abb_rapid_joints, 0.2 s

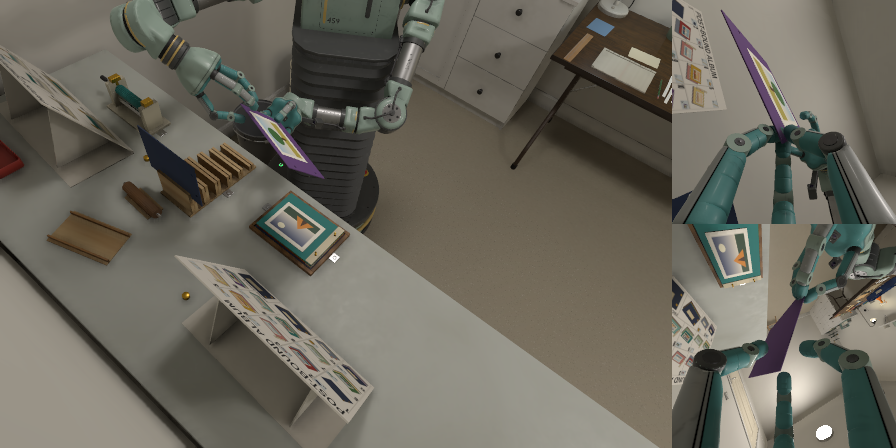R joints 85 50 -57 75 -87 100 69, 578 -224 362, 13 82 -56, -40 56 72, 40, tips 0 -29 146, 24 14 146, -24 14 146. L joints 51 -8 -91 86 76 103 89, 525 -170 279, 83 -11 55, -40 57 72, 0, tips 0 7 146, 5 -4 146, -5 -4 145. Torso joints 361. Base. Camera 1270 -103 968, -56 9 -82, -2 99 12
T_ROB_R: MoveAbsJ [85.1,49.6,-57.4,74.8,-86.8,99.7,69.2], vmax, fine, tool0;
T_ROB_R: g_MoveTo 39.9;
T_ROB_R: Set_thumb [0.0,-28.5,146.4];
T_ROB_R: Set_index [24.2,14.1,146.1];
T_ROB_R: Set_middle [-23.6,13.8,146.0];
T_ROB_L: MoveAbsJ [51.4,-7.8,-90.8,86.2,75.5,103.5,89.3], vmax, fine, tool0;
T_ROB_L: g_MoveTo 0.0;
T_ROB_L: Set_thumb [0.0,7.3,146.0];
T_ROB_L: Set_index [5.1,-4.5,145.7];
T_ROB_L: Set_middle [-5.3,-4.2,145.4];
Set_torso [360.8];
Set_base [0.0,0.0,0.0];

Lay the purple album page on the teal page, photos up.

T_ROB_R: MoveAbsJ [85.8,49.9,-57.6,73.9,-86.8,100.8,68.2], vmax, fine, tool0;
T_ROB_R: g_MoveTo 40.1;
T_ROB_R: Set_thumb [0.0,-29.3,146.2];
T_ROB_R: Set_index [24.5,14.1,146.1];
T_ROB_R: Set_middle [-23.2,13.8,146.1];
T_ROB_L: g_MoveTo 32.8;
T_ROB_L: Set_thumb [0.0,-18.8,127.9];
T_ROB_L: Set_index [-22.0,15.4,119.6];
T_ROB_L: Set_middle [22.7,15.6,119.4];
Set_base [-0.2,0.1,0.0];
